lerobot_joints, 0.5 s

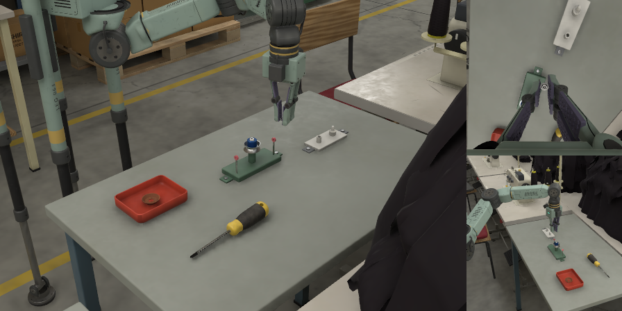R joints -34 110 85 83 71 97 -138, 778 -96 115, 1 0 -100, 100 -4 1, 13. Torso joints 561. Base. Camera 1233 -1251 725, -39 77 -50, 90 44 -2
{"j1.pos": -33.8, "j2.pos": 109.8, "j3.pos": 85.0, "j4.pos": 82.7, "j5.pos": 71.3, "j6.pos": 97.0, "j7.pos": -138.4, "grip.pos": 11, "t1.pos": 561.0, "forward.pos": 0.0, "left.pos": 0.0, "turn_left.pos": 0.0}

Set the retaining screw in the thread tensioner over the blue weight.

{"j1.pos": -29.4, "j2.pos": 111.1, "j3.pos": 85.0, "j4.pos": 89.6, "j5.pos": 68.9, "j6.pos": 94.9, "j7.pos": -154.9, "grip.pos": 7, "t1.pos": 560.7, "forward.pos": -0.1, "left.pos": 0.2, "turn_left.pos": 0.0}
